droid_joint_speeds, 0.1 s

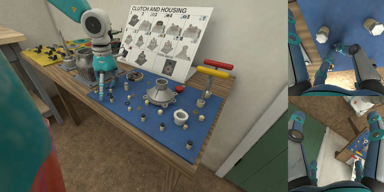R joints 121 70 -78 96 127 -109 -32, 383 -249 1301, 0 0 -100, 0 100 0, 126, tips 0 -73 123, 72 0 123, 0 72 123, -72 0 123. L joints 57 91 -95 115 -103 49 -4, 318 462 822, 0 1 -100, 70 -72 -1, 3, tips 0 8 123, 87 0 116, 0 -8 124, -87 0 116. Torso joints 482. Base. Head 47 37. Camera 135 63 1089, 54 58 -61, 73 -68 0

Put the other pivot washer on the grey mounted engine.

[0.00, 0.00, 0.00, 0.01, 0.00, 0.00, 0.00, 0.00, 0.000, 0.000, 0.000, 0.000, 0.000, 0.000, 0.000, 0.000, 0.000, 0.000, 0.000, 0.000, 0.18, 0.30, 0.13, 0.25, 0.24, 0.25, -0.13, 1.00, 0.000, 0.000, 0.000, 0.000, 0.000, 0.000, 0.000, 0.000, 0.000, 0.000, 0.000, 0.000, 0.000, 0.000, 0.000, 0.00, 0.00, 0.00]
